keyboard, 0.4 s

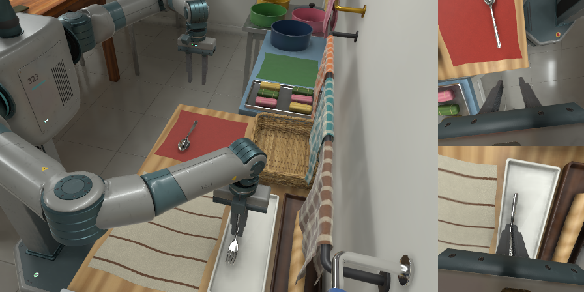R 72 756 517, 0 100 -1, 97 0 -24, 7. L -64 679 1138, -1 100 -1, -97 0 25, 43. Base. Camera 1616, 2 67 75, 100 -3 0

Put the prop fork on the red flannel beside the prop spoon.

R> a9 r28 w15 x6
